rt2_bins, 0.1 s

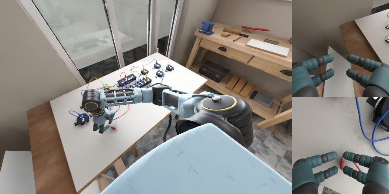R 419 -14 46, -5 7 -100, 53 -85 -8, 10, tips 19 -13 109, 19 13 108, -19 13 108, -19 -13 108. L 459 394 181, 78 0 -62, -18 -96 -23, 26, tips 19 21 109, 19 -21 109, -19 -21 109, -19 21 109. Base. Head -40 52. Camera 110 -47 587, 47 -40 -79, -64 -77 0

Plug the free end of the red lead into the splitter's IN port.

0 128 128 122 128 128 128 251 128 130 125 128 125 124 128 124 124 128 131 124 128 128 128 128 128 128 195 128 128 128 128 128 128 128 128 128 128 128 128 128 128 128 128 128
